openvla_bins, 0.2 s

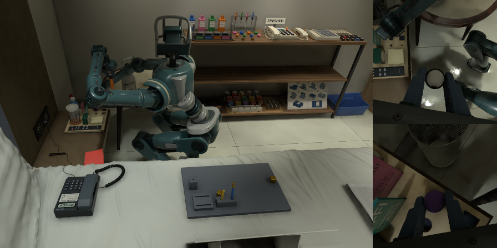R -660 -126 2004, -42 52 75, 62 -44 65, 29. L -446 -288 1625, 4 45 89, 99 11 -10, 27. Base. Camera 1547, 4 -81 -59

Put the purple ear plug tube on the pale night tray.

128 131 130 128 128 128 65 128 128 128 128 128 128 56 128 128 128
